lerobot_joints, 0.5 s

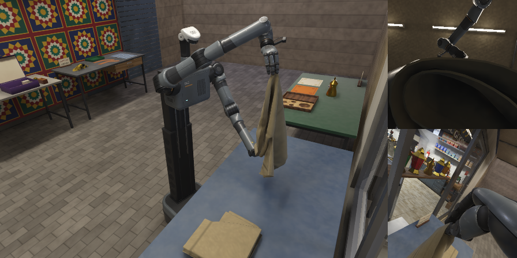R joints 128 9 -73 32 -128 109 -93, 629 78 712, 37 -17 -91, 54 -76 37, 0, tips 16 40 124, 24 54 126, 6 51 127, -13 48 120. L joints 30 4 -25 42 17 94 5, 636 109 375, 73 -38 57, 50 -26 -82, 51, tips 17 -13 123, 27 -81 125, 6 -81 124, -16 -81 121. Torso joints 828. Base. Camera 1268 -963 1071, -67 55 -49, 65 76 -5
{"right_j1.pos": 127.9, "right_j2.pos": 9.3, "right_j3.pos": -72.9, "right_j4.pos": 32.0, "right_j5.pos": -128.4, "right_j6.pos": 109.5, "right_j7.pos": -92.8, "right_grip.pos": 0, "right_thumb_x.pos": 16.0, "right_thumb_y.pos": 40.3, "right_thumb_z.pos": 124.3, "right_index_x.pos": 24.1, "right_index_y.pos": 53.7, "right_index_z.pos": 125.5, "right_middle_x.pos": 5.6, "right_middle_y.pos": 50.9, "right_middle_z.pos": 126.6, "right_ring_x.pos": -12.6, "right_ring_y.pos": 47.7, "right_ring_z.pos": 120.5, "left_j1.pos": 30.2, "left_j2.pos": 4.4, "left_j3.pos": -24.9, "left_j4.pos": 42.3, "left_j5.pos": 17.0, "left_j6.pos": 94.0, "left_j7.pos": 5.4, "left_grip.pos": 54, "left_thumb_x.pos": 16.8, "left_thumb_y.pos": -12.8, "left_thumb_z.pos": 123.4, "left_index_x.pos": 26.6, "left_index_y.pos": -80.7, "left_index_z.pos": 124.8, "left_middle_x.pos": 5.6, "left_middle_y.pos": -80.9, "left_middle_z.pos": 124.2, "left_ring_x.pos": -15.7, "left_ring_y.pos": -81.1, "left_ring_z.pos": 120.8, "t1.pos": 828.2, "forward.pos": 0.0, "left.pos": 0.0, "turn_left.pos": 0.0}

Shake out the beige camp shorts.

{"right_j1.pos": 127.9, "right_j2.pos": 9.4, "right_j3.pos": -72.9, "right_j4.pos": 32.2, "right_j5.pos": -128.3, "right_j6.pos": 109.6, "right_j7.pos": -92.8, "right_grip.pos": 0, "right_thumb_x.pos": 22.7, "right_thumb_y.pos": 78.6, "right_thumb_z.pos": 103.9, "right_index_x.pos": 22.0, "right_index_y.pos": 31.4, "right_index_z.pos": 114.3, "right_middle_x.pos": 5.6, "right_middle_y.pos": 36.2, "right_middle_z.pos": 118.6, "right_ring_x.pos": -12.2, "right_ring_y.pos": 48.4, "right_ring_z.pos": 120.4, "left_j1.pos": 31.1, "left_j2.pos": 4.4, "left_j3.pos": -24.8, "left_j4.pos": 41.8, "left_j5.pos": 17.3, "left_j6.pos": 93.8, "left_j7.pos": 5.6, "left_grip.pos": 37, "left_thumb_x.pos": 16.9, "left_thumb_y.pos": -21.1, "left_thumb_z.pos": 123.4, "left_index_x.pos": 26.2, "left_index_y.pos": -71.9, "left_index_z.pos": 124.5, "left_middle_x.pos": 5.6, "left_middle_y.pos": -72.3, "left_middle_z.pos": 124.2, "left_ring_x.pos": -15.2, "left_ring_y.pos": -71.5, "left_ring_z.pos": 120.8, "t1.pos": 828.3, "forward.pos": 0.0, "left.pos": 0.0, "turn_left.pos": 0.0}
